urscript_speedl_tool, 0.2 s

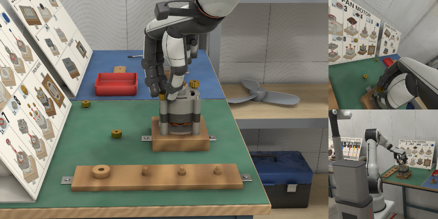R 1 325 866, -7 99 10, -51 -12 85, 11, tips 17 48 176, 34 79 178, 9 81 178, -14 58 82, -30 58 74. Camera 450, 0 39 92, 100 0 0

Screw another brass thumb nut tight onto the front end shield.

speedl(in_tool([0.001, -0.005, -0.002, 0.01, -0.10, 0.63]), a=5)
rq_move(255)
set_thumb([0.010, 0.029, -0.016])
set_index([-0.002, -0.019, -0.008])
set_middle([-0.001, -0.013, -0.009])
set_ring([0.002, 0.007, -0.002])
set_little([-0.002, 0.003, -0.005])
